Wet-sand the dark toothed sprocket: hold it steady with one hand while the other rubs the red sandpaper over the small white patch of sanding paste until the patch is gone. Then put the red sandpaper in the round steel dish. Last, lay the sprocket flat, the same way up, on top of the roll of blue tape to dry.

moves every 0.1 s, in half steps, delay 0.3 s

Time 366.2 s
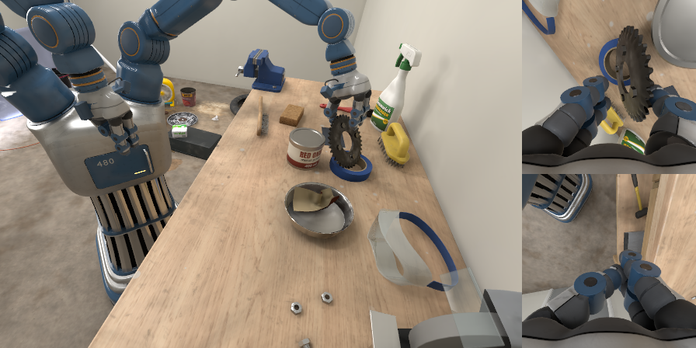C541 R426585370517598495593483468000t500509607i514522624m484522624e358484392 L563577397535588469440547565040t500554616i515491620m485492619e478512452

Li500510492m500511492
Lt500483495i500511493m500512492
Lt500488495i500508495
Lt500491497
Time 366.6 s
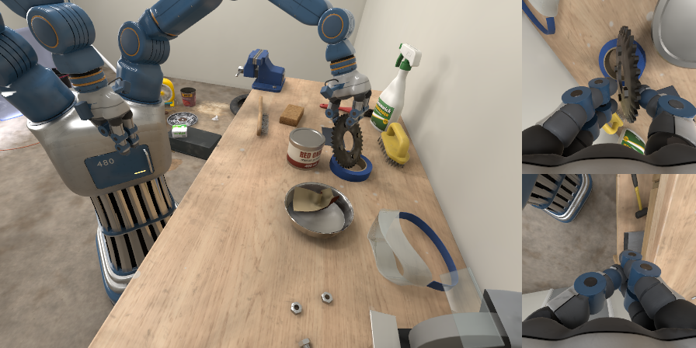C541 R426585370517598495593483468000t500509607i514522624m484522624e358484392 L563577397535588469440547565013t500538615i515502612m485503613e478512451

Lt500490496i500505497m500505496
hold
Ri499502500 Lt500487495
Li500505496
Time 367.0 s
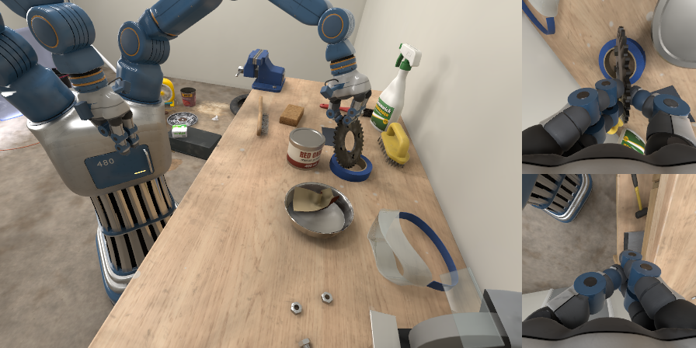C541 R426585370517598495593483468000t500509607i514522624m484522624e358484392 L563577397535588469440547565001t500532614i515508610m485508610e478512451

hold
hold
hold
Li500506495
